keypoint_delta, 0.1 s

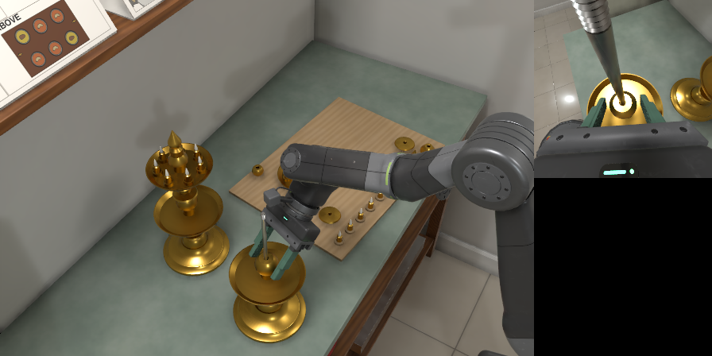R -38 932 677, -51 77 -40, -61 0 79, 60. Base. Camera 1912, -3 72 70, 100 4 0

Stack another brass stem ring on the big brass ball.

R513490510 B500500500
